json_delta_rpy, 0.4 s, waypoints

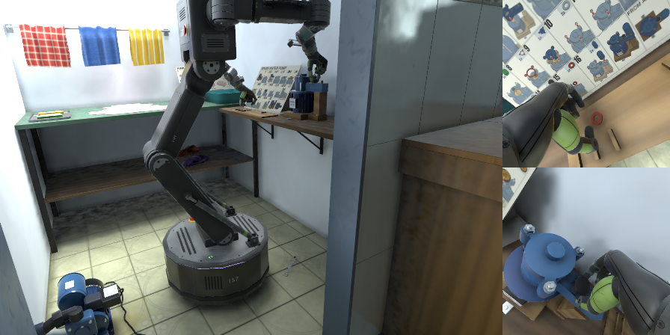R 561 23 957, 0 0 -100, 95 32 0, 18, tips 14 23 124, 15 68 125, 7 43 69, -10 40 61, -21 40 55. L 380 479 792, -1 1 -100, -99 -15 0, 23, tips 16 -21 106, 17 -73 107, 6 -44 74, -10 -41 66, -21 -39 60. Base. Camera -316 -1296 1027, 35 88 -32, 93 -38 -3

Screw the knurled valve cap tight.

{"right": {"position": {"x": -1.7, "y": 0.8, "z": 1.1}, "rotation": {"roll": 0.7, "pitch": -0.1, "yaw": -49.7}, "grip": 0.03, "thumb": {"thumb_x": 2.9, "thumb_y": 9.9, "thumb_z": -2.0}, "index": {"index_x": 0.5, "index_y": -7.4, "index_z": -1.5}, "middle": {"middle_x": 0.0, "middle_y": 0.1, "middle_z": -3.9}, "ring": {"ring_x": 0.0, "ring_y": 1.1, "ring_z": -2.5}, "little": {"little_x": -0.3, "little_y": 0.7, "little_z": -2.5}}, "left": {"position": {"x": -0.1, "y": 0.3, "z": 0.0}, "thumb": {"thumb_x": -0.1, "thumb_y": 0.2, "thumb_z": 0.0}, "index": {"index_x": -0.2, "index_y": -0.5, "index_z": -0.1}, "middle": {"middle_x": 0.0, "middle_y": 0.0, "middle_z": -0.1}, "ring": {"ring_x": 0.0, "ring_y": 0.0, "ring_z": 0.1}, "little": {"little_x": 0.1, "little_y": 0.0, "little_z": 0.0}}}
